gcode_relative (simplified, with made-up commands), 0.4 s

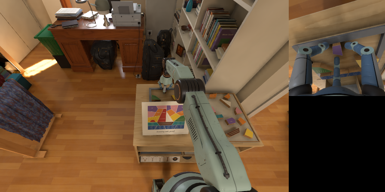R 682 39 39, -4 -1 -100, -69 -72 4, 48, tips 0 -32 147, 27 16 146, -28 16 146. Base. Camera 43 209 798, 60 -1 -80, -1 -100 0

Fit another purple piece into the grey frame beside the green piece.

G91 G1 X-18.7 Y-26.8 Z30.2 A0.5 B-0.1 C6.0 S48.3
